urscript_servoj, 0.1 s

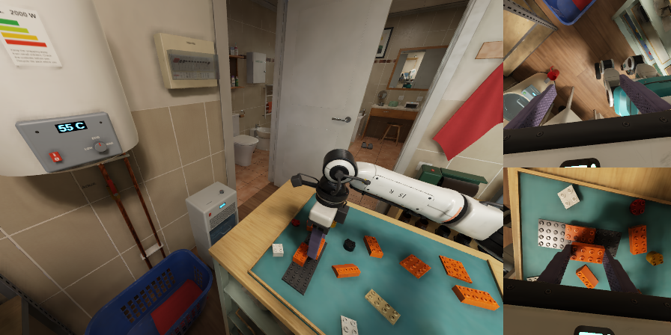R joints 59 65 -53 118 -98 103 14, 395 -316 72, 1 -1 -100, 54 -84 1, 62. L joints 12 121 34 125 -37 103 -132, 231 292 324, 0 0 -100, 0 -100 0, 128. Torso joints 364. Base. Head -20 29. Camera 155 -30 500, 83 -29 -48, -34 -94 0
servoj([1.0262, 1.1359, -0.9166, 2.0509, -1.7104, 1.8055, 0.2506]) # right
rq_move(131) # right
servoj([0.2059, 2.1186, 0.5914, 2.1819, -0.6374, 1.8011, -2.2971]) # left
rq_move(0) # left
set_torso([0.364])
set_base([0.000, 0.000, 0.0000])
set_head([-0.3423, 0.4990])

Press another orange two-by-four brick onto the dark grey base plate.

servoj([1.0072, 1.1333, -0.9220, 2.1015, -1.7039, 1.7980, 0.3229]) # right
rq_move(157) # right
servoj([0.2068, 2.1183, 0.5915, 2.1825, -0.6375, 1.8008, -2.2967]) # left
set_base([0.000, 0.000, 0.0001])
set_head([-0.3400, 0.4990])
